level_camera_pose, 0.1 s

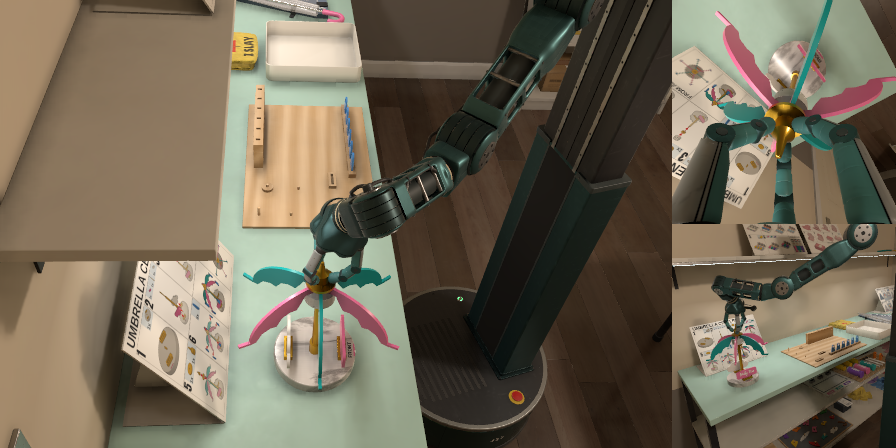R 41 904 741, -20 98 -2, 33 5 -94, 23, tips 0 -20 152, 17 10 152, -17 10 152. Base. Camera 1183, 5 72 69, 100 -7 0
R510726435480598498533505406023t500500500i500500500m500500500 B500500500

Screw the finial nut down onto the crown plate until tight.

R510726435480598498533505406009t500501500i499500500m501500500
